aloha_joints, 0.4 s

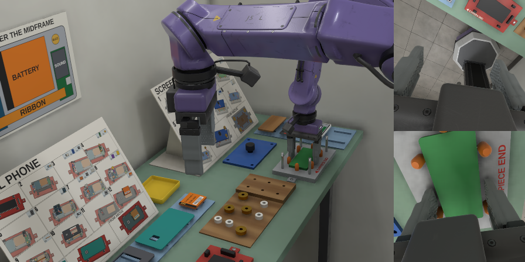R joints 131 19 -17 119 6 -10 82, 365 -389 30, 0 0 -100, -95 32 0, 66. L joints 152 36 33 89 -12 -102 57, 518 277 394, 0 0 -100, 0 -100 0, 94. Torso joints 794. Base. Camera 328 1031 803, 22 -88 -43, -97 -21 -7
[2.654, 0.626, 0.577, 1.550, -0.214, -1.778, 0.999, 1.00, 2.284, 0.336, -0.292, 2.083, 0.103, -0.173, 1.437, 0.71, 0.794, 0.000, 0.000, 0.000]

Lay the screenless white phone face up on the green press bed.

[2.654, 0.624, 0.578, 1.550, -0.213, -1.778, 1.001, 1.00, 2.503, 0.362, -0.451, 2.115, 0.098, -0.348, 1.401, 0.71, 0.794, 0.000, 0.000, 0.000]
